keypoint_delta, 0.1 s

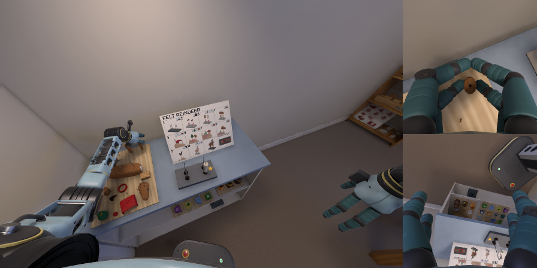R 412 422 113, -1 100 0, -80 -1 -60, 112, tips 19 -66 131, 19 66 131, -19 66 131, -19 -66 131. L -386 631 540, 2 82 58, 100 0 -3, 0, tips 19 8 128, 19 -6 127, -19 -14 130, -19 15 130. Base. Camera 727, 0 73 68, 100 0 0

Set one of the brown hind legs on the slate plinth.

R500500500t500500500i500500500m500500500r500500500 L506466493514499498505499502t500499499i500502499m500511495r500489495 B500500500
